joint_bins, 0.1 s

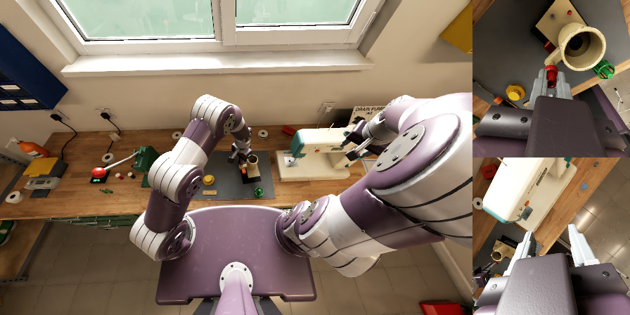R joints 42 -13 12 122 0 38 1, 306 -410 447, 27 -24 -93, -68 -74 -1, 56. L joints -32 46 13 92 1 28 -16, 426 -38 166, 0 -1 -100, -72 -69 1, 16. Torso joints 890. Base. Camera 10 -3 890, 52 -1 -86, -2 -100 0

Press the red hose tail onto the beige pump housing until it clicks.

128 128 128 128 128 128 128 151 128 130 128 127 128 127 128 0 128 128 128 128
